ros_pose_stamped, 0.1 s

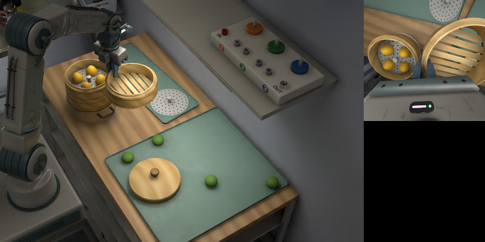R 469 231 238, 1 1 -100, 38 -92 -1, 11. Base. Camera -55 -1014 1442, 37 56 -74, 85 -53 2
pose: {position: {x: 0.4685, y: 0.2307, z: 0.2377}, orientation: {x: -0.981, y: -0.194, z: -0.004, w: 0.004}}
gripper: {position: 0.0113}
base: {forward: 0.0000, left: 0.0000, turn_left: 0.000}

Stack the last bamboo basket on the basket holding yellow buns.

pose: {position: {x: 0.4442, y: 0.2616, z: 0.2486}, orientation: {x: -0.981, y: -0.195, z: -0.004, w: 0.004}}
gripper: {position: 0.0004}
